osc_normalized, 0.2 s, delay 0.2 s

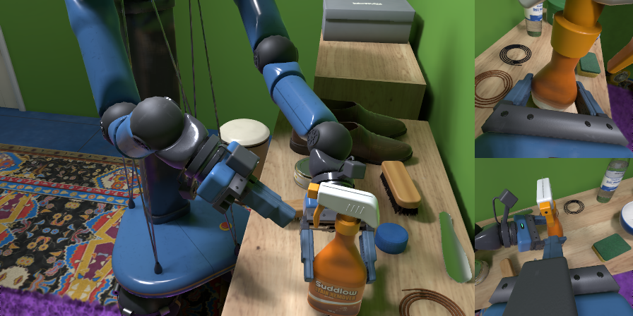R 765 -163 161, 67 53 -53, 62 -79 0, 0. L 838 -109 75, 71 -51 -50, -58 -81 0, 79. Camera 1123 -474 564, -70 46 -54, 55 84 0

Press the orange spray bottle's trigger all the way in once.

[0.033, 0.018, 0.006, -0.012, 0.006, 0.000, 0.99, -0.001, -0.001, -0.006, 0.000, 0.000, 0.000, -0.47]
